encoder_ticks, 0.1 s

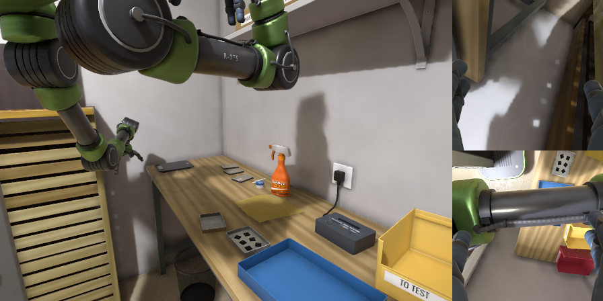R joints 1 79 130 1 111 -1, 254 -226 1393, 0 0 -100, 100 0 0, 126, tips 0 -73 146, 12 72 147, -12 72 147. L joints 45 30 79 -29 -109 -48, 481 699 882, 34 34 -88, -94 6 -34, 126, tips 0 74 146, 12 -72 147, -12 -72 147. Torso joints 589. Camera -73 -571 1237, 70 67 -22, 69 -73 -2
2063,2951,3525,2062,3307,2040,126,0,-73,146,12,72,147,-12,72,147,2565,2390,2950,1719,812,1506,126,0,74,146,12,-72,147,-12,-72,147,589

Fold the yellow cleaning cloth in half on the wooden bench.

2027,2920,3497,2116,3320,2056,107,0,-63,146,12,62,147,-12,62,147,2544,2350,3015,1758,801,1602,106,0,62,146,12,-60,147,-12,-60,147,589
